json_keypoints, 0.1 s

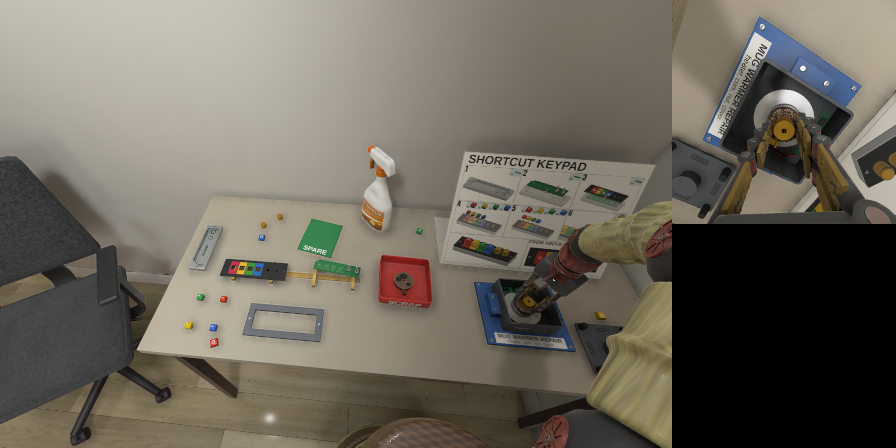R 550 -252 70, 1 0 -100, 76 65 0, 36. Base. Camera 53 205 878, 62 14 -77, 22 -98 0
{"arm": {"points": [549.4, -251.1, 190.3, 529.2, -270.0, 70.2, 571.7, -233.3, 70.4]}, "base": [0.0, 0.0, 0.000]}

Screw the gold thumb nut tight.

{"arm": {"points": [549.9, -251.8, 190.4, 541.9, -278.2, 70.3, 560.3, -225.1, 70.5]}, "base": [0.0, 0.1, 0.000]}
